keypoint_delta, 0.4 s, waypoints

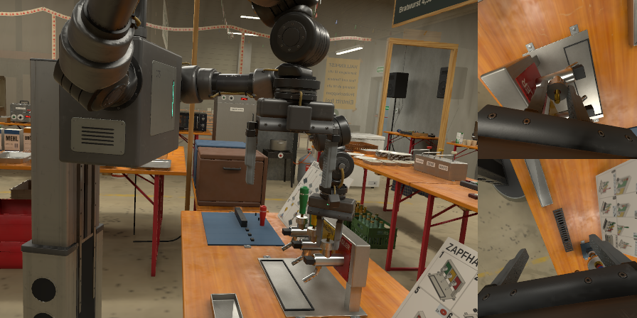R 86 117 623, 0 100 0, 100 0 8, 110. L 252 352 1000, 0 100 1, -91 0 41, 33. Base. Camera 1287, 1 15 99, 100 -7 0

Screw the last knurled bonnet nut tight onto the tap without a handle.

R500500500 L500500498487500507514500495 B500500500
